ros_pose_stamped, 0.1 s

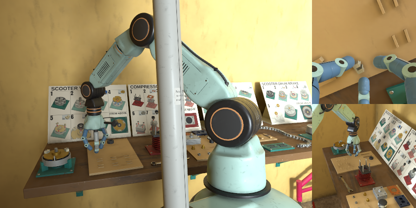R 470 269 36, 0 0 -100, -42 91 0, 32, tips 0 -24 146, 21 12 147, -21 12 146. Base. Camera -444 421 411, 88 -42 -20, -43 -90 1
pose: {position: {x: 0.4698, y: 0.2688, z: 0.0358}, orientation: {x: -0.214, y: 0.977, z: -0.002, w: 0.001}}
gripper: {position: 0.0323}
thumb: {thumb_x: 0.0000, thumb_y: -0.0244, thumb_z: 0.1462}
index: {index_x: 0.0210, index_y: 0.0120, index_z: 0.1467}
middle: {middle_x: -0.0208, middle_y: 0.0118, middle_z: 0.1461}
base: {forward: 0.0000, left: 0.0000, turn_left: 0.000}

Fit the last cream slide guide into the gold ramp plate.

pose: {position: {x: 0.4698, y: 0.2688, z: 0.0268}, orientation: {x: -0.214, y: 0.977, z: -0.002, w: 0.002}}
gripper: {position: 0.0322}
thumb: {thumb_x: 0.0000, thumb_y: -0.0244, thumb_z: 0.1461}
index: {index_x: 0.0210, index_y: 0.0122, index_z: 0.1466}
middle: {middle_x: -0.0207, middle_y: 0.0113, middle_z: 0.1462}
